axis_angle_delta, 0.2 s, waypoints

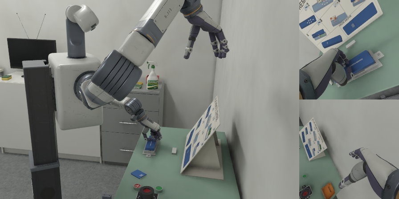R 366 -422 587, 0 0 -100, 100 0 0, 96, tips 15 -12 123, 21 106 124, 4 106 125, -13 107 122, -28 104 102. L 441 91 28, 2 -1 -100, -86 51 -2, 3, tips 17 -34 103, 19 -60 104, 7 -43 72, -10 -40 64, -21 -39 58. Base. Camera -166 -1198 733, 39 87 -31, 91 -40 3

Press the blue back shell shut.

right position: 0.2 0.0 0.0; rotation: -0.09 1.00 -0.04 0.1
left position: 1.3 2.1 2.6; rotation: 0.09 0.07 -0.99 10.8; gripper: 1.1; thumb: 0.0 0.5 0.3; index: -0.1 -0.5 0.4; middle: 0.0 0.0 0.2; ring: 0.0 0.0 0.2; little: 0.0 0.0 0.2
base: 0.0 -0.1 0.0
